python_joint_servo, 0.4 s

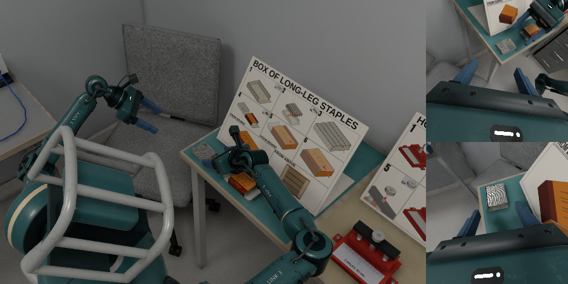R joints 83 17 -90 77 -79 37 -23, 559 109 46, 21 76 -62, 96 -27 0, 77. L joints 34 52 -4 94 -87 85 -40, 521 319 111, 43 -66 -61, -84 -55 0, 80. Torso joints 257. Base. Camera -170 -417 1076, 55 41 -73, 60 -80 0
right.servo_j([1.445, 0.294, -1.566, 1.350, -1.370, 0.644, -0.397])
right.gripper.move(0.077)
left.servo_j([0.595, 0.910, -0.076, 1.644, -1.512, 1.478, -0.694])
left.gripper.move(0.080)
torso.move(0.257)
base.move(0.000, 0.000, 0.000)

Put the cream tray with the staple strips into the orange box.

right.servo_j([1.422, 0.240, -1.563, 1.283, -1.365, 0.641, -0.429])
right.gripper.move(0.071)
left.servo_j([0.595, 0.909, -0.076, 1.642, -1.512, 1.478, -0.696])
base.move(0.000, 0.000, 0.001)
